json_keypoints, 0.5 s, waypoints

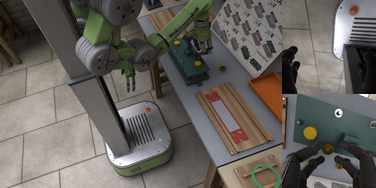R 399 -93 894, 0 0 -100, -30 95 0, 30, tips 18 -18 147, 18 28 146, -18 19 146, -18 -18 147. L 66 215 526, -24 12 -96, -2 -99 -12, 126, tips 18 74 147, 18 -74 147, -18 -74 147, -18 74 147. Base. Camera 22 -769 1601, 7 62 -78, 94 -29 -15
{"right": {"points": [398.6, -92.6, 1013.8, 406.3, -116.6, 893.9, 391.3, -69.4, 893.7], "thumb": [18.3, -17.9, 146.7], "index": [18.4, 27.7, 146.3], "middle": [-18.4, 19.1, 146.3], "ring": [-18.4, -18.0, 146.7]}, "left": {"points": [95.2, 199.8, 640.9, 64.8, 142.2, 516.5, 67.0, 287.2, 534.6], "thumb": [18.4, 74.0, 146.6], "index": [18.4, -74.1, 146.5], "middle": [-18.4, -74.0, 146.5], "ring": [-18.4, 74.1, 146.5]}, "base": [0.0, 0.0, 0.000]}

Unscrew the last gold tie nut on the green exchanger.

{"right": {"points": [396.4, -96.2, 1001.4, 395.9, -117.1, 881.5, 397.2, -76.2, 881.3], "thumb": [18.3, -7.8, 146.7], "index": [18.4, 28.9, 146.6], "middle": [-18.4, 11.6, 146.3], "ring": [-18.4, -8.6, 146.7]}, "left": {"points": [95.6, 199.9, 640.8, 65.1, 142.3, 516.3, 67.4, 287.3, 534.4]}, "base": [0.3, 0.1, 0.000]}
